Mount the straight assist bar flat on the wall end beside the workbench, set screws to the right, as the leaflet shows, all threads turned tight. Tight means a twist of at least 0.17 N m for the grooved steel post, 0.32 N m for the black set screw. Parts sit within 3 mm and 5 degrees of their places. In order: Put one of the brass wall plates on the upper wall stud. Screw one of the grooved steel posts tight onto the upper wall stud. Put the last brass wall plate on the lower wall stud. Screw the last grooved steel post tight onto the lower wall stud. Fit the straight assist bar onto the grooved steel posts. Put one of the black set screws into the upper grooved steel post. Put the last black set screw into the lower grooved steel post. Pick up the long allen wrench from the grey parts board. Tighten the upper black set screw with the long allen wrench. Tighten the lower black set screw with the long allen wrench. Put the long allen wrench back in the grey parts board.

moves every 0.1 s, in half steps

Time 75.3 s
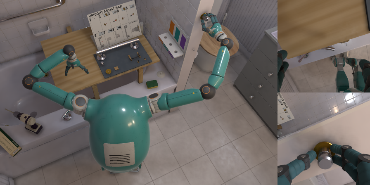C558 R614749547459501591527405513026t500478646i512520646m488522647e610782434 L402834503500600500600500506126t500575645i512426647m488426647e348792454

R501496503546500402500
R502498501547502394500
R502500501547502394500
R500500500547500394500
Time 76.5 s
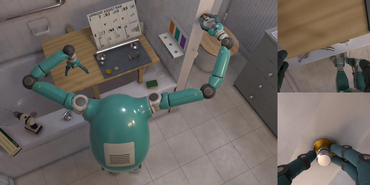C558 R615748548459502591425555465025t500478646i512520646m488521647e614791439 L402834503500600500600500506126t500575645i512426647m488426647e348792454

R498500499548500392500
R500498500549500395500
R500498500549500395500
R500500500549500395500
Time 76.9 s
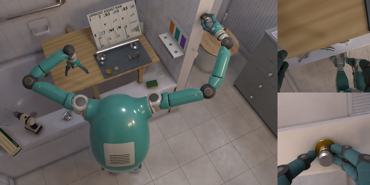C558 R615747548459502591501600498025t500478646i512520646m488521647e614792440 L402834503500600500600500506126t500575645i512426647m488426647e348792454

R498502499548500392500
R498500499548502392500
R498500499549502395500
R499500497549500395500
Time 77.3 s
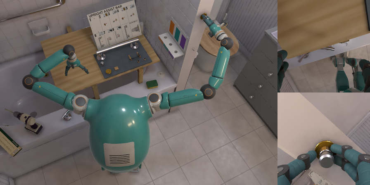C558 R614747548460502592570565530026t500478646i512520646m488521647e614792439 L402834503500600500600500506126t500575645i512426647m488426647e348792454

R500502500548500392500
R500502500548500392500e503510508
R498502499547500394500
R500502500547500394500
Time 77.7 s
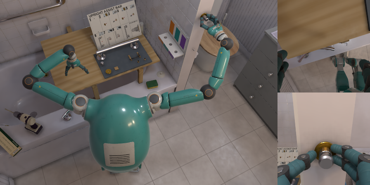C558 R614747547459501591591494541026t500478646i512520646m488521647e615794440 L402834503500600500600500506126t500575645i512426647m488426647e348792454

R502502501535500421500
R500500500517500464500
hold
hold
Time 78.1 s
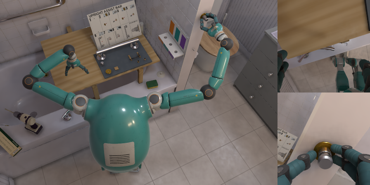C558 R614748548459501591577446535026t500478646i512520646m488521647e615794440 L402834503500600500600500506126t500575645i512426647m488426647e348792454

Rt500501500
Rt500506500i500496501m500495500
hold
Rt500506500i500496500m500495500
Rt500501500i500494500m500500499
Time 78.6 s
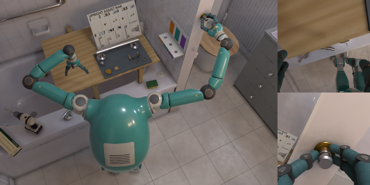C558 R614748547459501591577447535018t500483646i512517647m488519647e615794440 L402834503500600500600500506126t500575645i512426647m488426647e348792454

Ri500494500
hold
Ri500494499
Rt500506498i500497499m500497500
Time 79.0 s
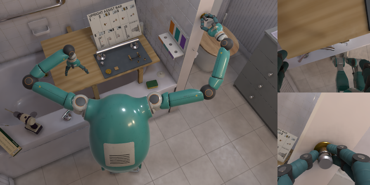C558 R614748547459501591577447535017t500482646i512513647m488519646e615794440 L402834503500600500600500506126t500575645i512426647m488426647e348792454

Rt500511496i500494497m500493499
Rt500516493i500490495m500490497
R500500500487500527500t500515494
R502500501468500571500i500490496m500490497
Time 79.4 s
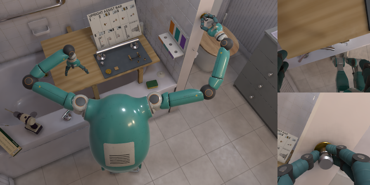C558 R614748548459501591581454537013t500485645i512511646m488518646e615794440 L402834503500600500600500506126t500575645i512426647m488426647e348792454

R502498501456500599500
R502500501451500607500t500514494i500490496m500489496
R500500500450498609500t500516493i500488495m500487495e499498502
R500500500452498610500t500518492i500487494m500486495
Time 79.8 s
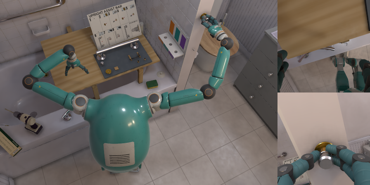C558 R614747548460502592589525539013t500485645i512512646m488518646e615793440 L402834503500600500600500506126t500575645i512426647m488426647e348792454

R498500499452500610500i500486494m500485495
R498502499450500609500
R496502498451498607500
R496500498452498608500e500500500
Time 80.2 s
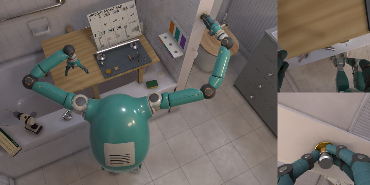C558 R615747548460502592530595511012t500485645i512512646m488518646e614792440 L402834503500600500600500506126t500575645i512426647m488426647e348792454

R494500498452498610500
R493500497452498610500
R493498497457498597500
R493496497466498577500
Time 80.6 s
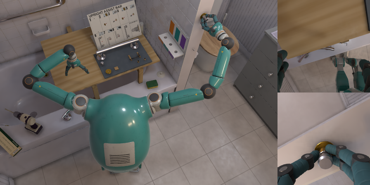C558 R616748548460502591454586478012t500485645i512511646m488517646e614791440 L403834503500600500600500506126t500575645i512426647m488426647e348792454

R493496497472498566500
R491494496474498563500
R491494496474500561500
R493494497474500561500
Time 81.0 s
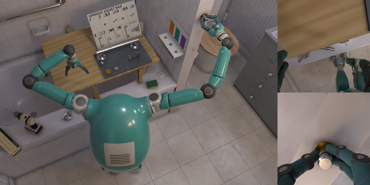C558 R616749548459503591421550463012t500485645i512511646m488517646e614790439 L403834503500600500600500506126t500575645i512426647m488426647e348792454

R493492497474498561500e498502499
R493492497474498563500e499502502
R493492497474500563500
R493490497474500563500
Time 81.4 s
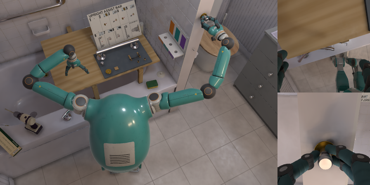C558 R615749548459503591409502459012t500485645i512510646m488517646e613790439 L403834503500600500600500506126t500575645i512426647m488426647e348792454

R493490497480500552500
R495488496489500537500t500519491i500491496m500485494
R495486496492500525500i500494497
R497486497493500523500
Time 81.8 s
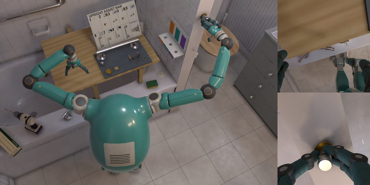C558 R615750549459503591413471461010t500485645i512506644m488518646e613789438 L403834504500600500600500506126t500575645i512426647m488426647e348792454

R497486497493500521500
R498486495493500521500i500492496m500486495
R498486495493500523500
R496498498503500493500
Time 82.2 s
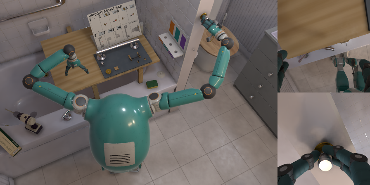C558 R615750549458503591418455464009t500485645i512505644m488518646e613788437 L403834504500600500600500506126t500575645i512426647m488426647e348792454

hold
hold
R498498499500500500500
hold
R496498498495500513500
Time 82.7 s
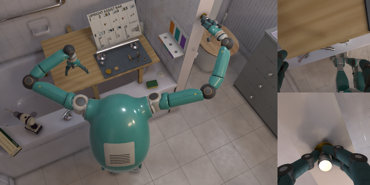C558 R615750549458503591415463462009t500485645i512505644m488518646e613788437 L402834503500600500600500506126t500575645i512426647m488426647e348792454

R496498498484500532500
R494498498483500536500
R497496497491500520500
Ri500496498m500485494
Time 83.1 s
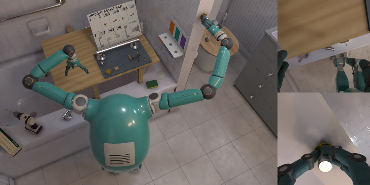C558 R614750548458503591424444467008t500486645i512503643m488519646e613787437 L402834503500600500600500506126t500575645i512426647m488426647e348792454

hold
hold
R497496497491500522500
R497496497480500542500
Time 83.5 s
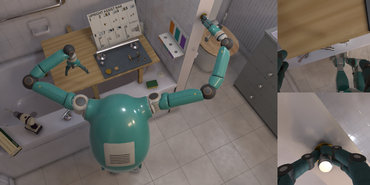C558 R614750548458503591428438469008t500486645i512502643m488519646e613787436 L402834504500600500600500506126t500575645i512426647m488426647e348792454

R497496497485500531500
R499496497495500511500i500499500m500484495
hold
hold
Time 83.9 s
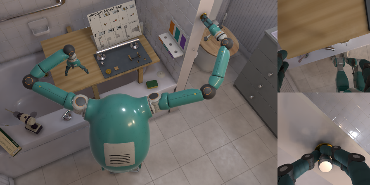C558 R614750548458503591437427473007t500486645i512501643m488519646e612786436 L402834503500600500600500506126t500575645i512426647m488426647e348792454

R499496497495500511500
R499496497492500518500
R499496497495500513500
hold
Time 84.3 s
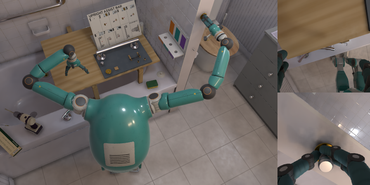C558 R614750548458503591443422476007t500486645i512501643m488519646e612786436 L402834503500600500600500506126t500575645i512426647m488426647e348792454

hold
R499496497496500509500i500501500m500483494
R497496497494500515500
R497496497495500511500
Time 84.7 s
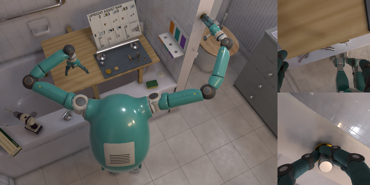C558 R614750548458502591447418478007t500486645i512500643m488519646e612786435 L402834503500600500600500506126t500575645i512426647m488426647e348792454

hold
hold
R499494497492500518500t500519491i500502501
R497494497487500531500e501500503
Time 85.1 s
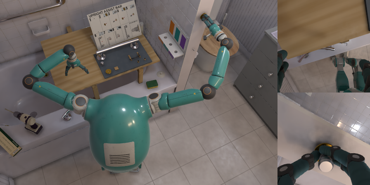C558 R614750548458502591456412482006t500486645i512500642m488519646e612785435 L402834503500600500600500506126t500575645i512426647m488426647e348792454

R497494497490500524500
hold
Ri500504502m500482493
hold
hold
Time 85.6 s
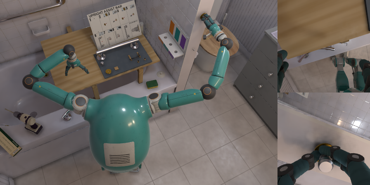C558 R614750548458502591462409484006t500486645i512500642m488519646e612786435 L402834503500600500600500506126t500575645i512426647m488426647e348792454

R499494497491500520500
R499494497482500538500
R499494497488500530500
hold
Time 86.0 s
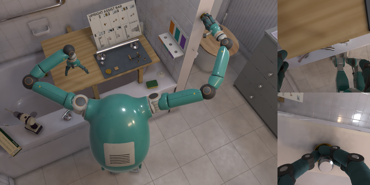C558 R613750548458502591478403492006t500486645i512499642m488519646e611785435 L402834503500600500600500506126t500575645i512426647m488426647e348792454

hold
R499496497499500502500t500516492i500506502m500487495
Rt500508498i500513505m500492498
Rt500484506i500530510m500515505
Rt500457506i500554509m500532506
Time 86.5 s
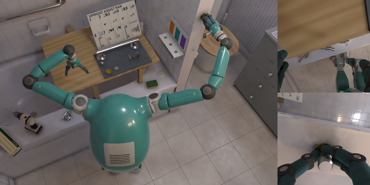C558 R614749548458502591480402492009t500485646i512504644m488519646e611785434 L402834503500600500600500506126t500575645i512426647m488426647e348792454

Rt500446501i500557503m500544503
Rt500460498m500542497
Rt500476494i500526494m500528494
Rt500487495i500516495m500516495
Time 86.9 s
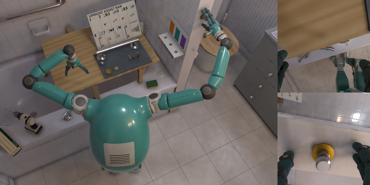C558 R613749548458501591480402492116t500432649i512564650m488567649e611785435 L402834503500600500600500506126t500575645i512426647m488426647e348792454

Rt500491496
R501502498t500500498i500500498m500498499
R504502484499498497500t500511499i500490499m500489499
R506502466500496494500t500513500i500489500m500488500
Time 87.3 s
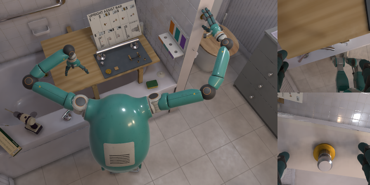C558 R614749547458502591480402493126t500427646i512571647m488571647e611785434 L402834503500600500600500506126t500575645i512426647m488426647e348792454

R494504443505488483500t500513500i500489500m500489500
R473512424511478470500t500508500i500489500m500489500
R444518416519468456500t500506500i500489500m500488500
R419522418525462445500t500504500i500489500m500489500
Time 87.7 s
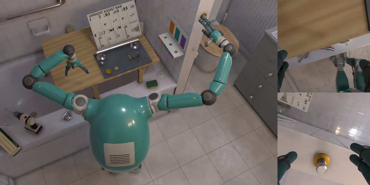C558 R610751534448505585465408484097t500442646i512556647m488556647e611786424 L402834503500600500600500506126t500575645i512426647m488426647e348792454

R404526423529456441500t500505500i500489499m500489498
R400530428532454440500t500507500i500489495m500488494e508526482
R399536436536450439500t500508500i500488490m500488489
R396542448541448439500t500509499i500489486m500492491
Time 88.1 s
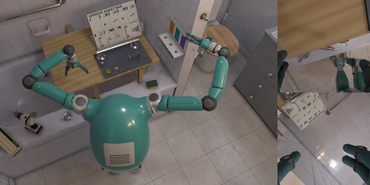C558 R586758515424516563441442444073t500449646i512540642m488539641e612791419 L402834503500600500600500506126t500575645i512426647m488426647e348792454

R394550468542444442500t500509495i500496493m500496493
R390552488540440445500t500509492i500497494m500497494
R387554511538440451500t500509489
R387554526535442458500t500505493
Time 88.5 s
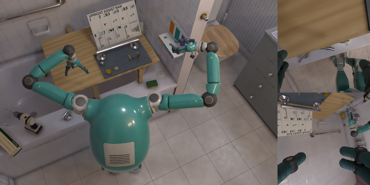C558 R562769511413535534459486410055t500461638i512534633m488533633e614792429 L402834503500600500600500506126t500575645i512426647m488426647e348792454

R387554537528446469500t500503494
R388554544523450477500t500503496
R390556545519452482500t500503501i500497499m500497499
R391558543516456483500t500499502i500499500m500500501
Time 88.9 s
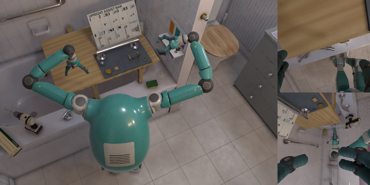C558 R538782518412548507497509400050t500466632i512533632m488533632e612792454 L402834503500600500600500506126t500575645i512426647m488426647e348792454

R391562539515456485500t500501500m500499500
R392566535518456484500t500500497i500501501m500501501e450506614
R393570529522454483500t500501497i500501500m500501500e441504605
R393572522524454484500
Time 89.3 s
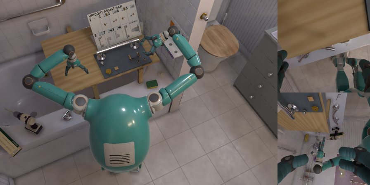C558 R517795525419557487528518406049t500466632i512532632m488532632e601793479 L402834503500600500600500506126t500575645i512426647m488426647e348792454

R396576521527452483500
R397580518532448481500
R398582516535444478500
R399582514540442478500e389504577
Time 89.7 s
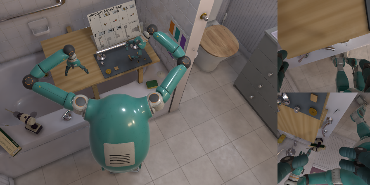C558 R492814528439574471569531434050t500466631i512533632m488533632e582796500 L402834503500600500600500506126t500575645i512426647m488426647e348792454

R400584516543438475500e380494564
R402584517547434472500
R402582515547432470500
R408580513547432470500
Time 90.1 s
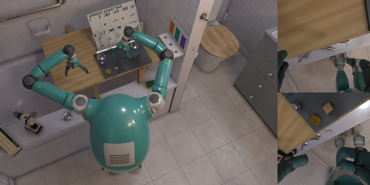C558 R474831531466590474593530479050t500466631i512533632m488533632e554796512 L402834503500600500600500506126t500575645i512426647m488426647e348792454

R416574508542436472500
R426570506537442474500
R441566501529456477500
R459558500521468485500
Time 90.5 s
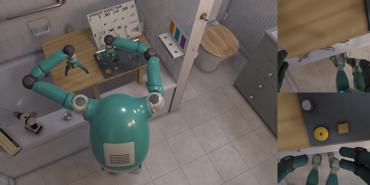C558 R457847533494599492595508531050t500466631i512533632m488533632e530797514 L402834503500600500600500506126t500575645i512426647m488426647e348792454

R476544501512480492500
R489534500506490496500
R496518498
hold
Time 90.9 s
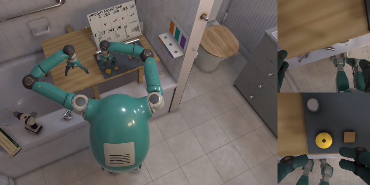C558 R453856533500600500590500543050t500466631i512533632m488533632e525799514 L402834503500600500600500506126t500575645i512426647m488426647e348792454

hold
hold
R501510503500486500500
R500522504500468500500
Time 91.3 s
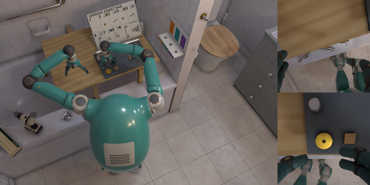C558 R453858534500600500587500550050t500466631i512533632m488533632e525800514 L402834503500600500600500506126t500575645i512426647m488426647e348792454

R498532504500450500500
R498538506500440500500
R498540506500442500500
R498538506500452500500
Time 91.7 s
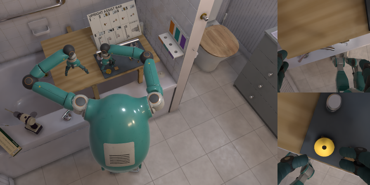C558 R453865534500600500563500578050t500466631i512533632m488533632e525805515 L402834503500600500600500506126t500575645i512426647m488426647e348792454

R498538504500468500500
R499538502500484500500
R500536500
R500532500
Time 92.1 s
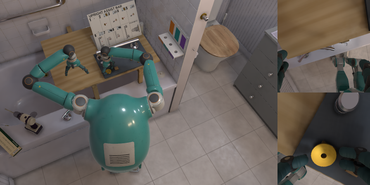C558 R452874535500600500550500586050t500466631i512533632m488533632e525810515 L402834503500600500600500506126t500575645i512426647m488426647e348792454

R500518500
hold
R502500501
hold
hold
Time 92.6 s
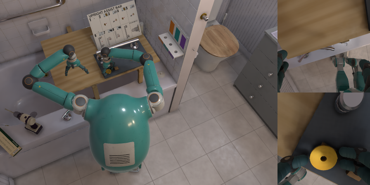C558 R453875535500600500550500586050t500466631i512533632m488533632e525811515 L402834503500600500600500506126t500575645i512426647m488426647e348792454

hold
Rt500505499i500495499m500495499
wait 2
Rt500502499i500494499m500496499
Rt500503499i500499499m500494499
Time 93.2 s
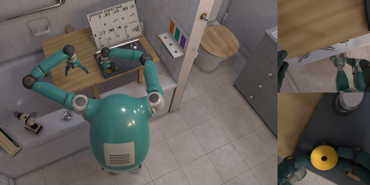C558 R453875535500600500550500586041t500470630i512528631m488528631e525811515 L402834503500600500600500506126t500575645i512426647m488426647e348792454

Rt500502499
Ri500499499m500500499
Rt500506498i500495499m500497499
Rt500511496i500491497m500493497
Rt500512495i500489497m500491497
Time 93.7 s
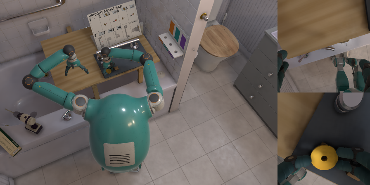C558 R453875535500600500551500586038t500472629i512528630m488527631e525811515 L402834503500600500600500506126t500575645i512426647m488426647e348792454

Ri500489496m500490496
Rt500510496
Ri500488496
Rt500511496
Rt500512495i500487495m500490496
R498492495499500502500
R496474488496498505500e509482499
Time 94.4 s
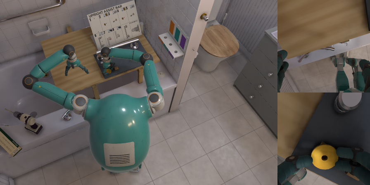C558 R453875535500600499551501586036t500474629i512528631m488526630e525811515 L402834503500600500600500506126t500575645i512426647m488426647e348792454

R491454470489494515500
R488442452479490528500t500509496i500490497m500492497
R491428438468486545500t500506497i500493498m500494498
R502408434462484564500t500504498i500495499m500497499
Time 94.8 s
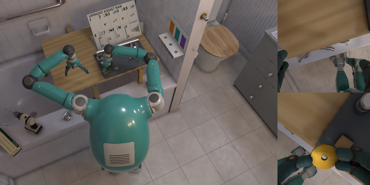C558 R450865527485598488544518588036t500473629i512527630m488526630e534810516 L402834503500600500600500506126t500575645i512426647m488426647e348792454

R527394446466486577500t500502499i500497499m500499500
R558390466474492578500
R581396482483498575500
R597406491494502571500t500504499i500496499m500497499
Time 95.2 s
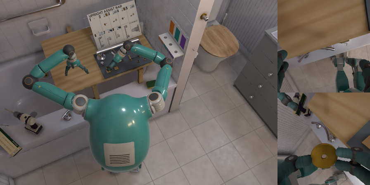C558 R459839516434567465514556582037t500472629i512527630m488526630e565821512 L402834503501600500600499506126t500575645i512426647m488426647e348792454

R608418496503504564500i500495499m500496499
R617430495510508558500t500505499e631546410
R618446493512510553500e621542397
R612462493516512546500t500506498i500494498m500495498
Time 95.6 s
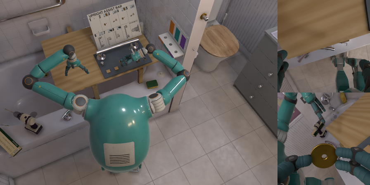C558 R483823515410534473494552585037t500473630i512527631m488526631e593831493 L402834503501600500600499506126t500575645i512426647m488426647e348792454

R602474491517514537500
R593484489517516531500t500507497i500493497m500494497
R587492489517518527500
R583500487516520524500
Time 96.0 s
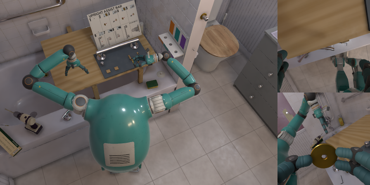C558 R504818513402513489495538592036t500473630i512527631m488526631e609839471 L402834503501600500600499506126t500575645i512426647m488426647e348792454

R587506484517520520500t500509496i500492497m500493497
R592510482518524519500
R603516478518532519500i500491497m500492497
R615524474522538516500
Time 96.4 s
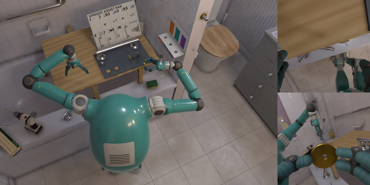C558 R523819510400499509509526596036t500473629i512527631m488526631e613852446 L402834503501600500600499506126t500575645i512426647m488426647e348792454

R624528474522544509500t500510496i500490496m500491496e478572352
R629530478520550504500e467554356
R633530484515552500500t500511496i500489496m500490496e461542375
R633526493512550496500e461530401
